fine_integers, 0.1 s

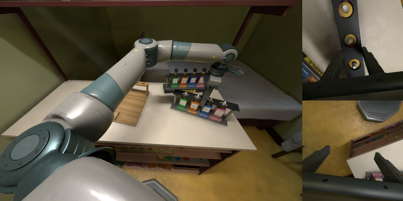R 438 -284 258, 0 0 -100, 0 100 0, 128. L 671 30 136, 0 0 -100, -98 -18 0, 53. Base. Head 34 44. Camera 124 44 554, 59 40 -70, 56 -83 0
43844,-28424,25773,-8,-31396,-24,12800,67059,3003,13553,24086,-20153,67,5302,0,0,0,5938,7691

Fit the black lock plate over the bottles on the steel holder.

43849,-28426,25772,-7,-31394,-32,12800,67082,2964,13197,24069,-20138,176,4302,-5,-4,-3,5931,7690
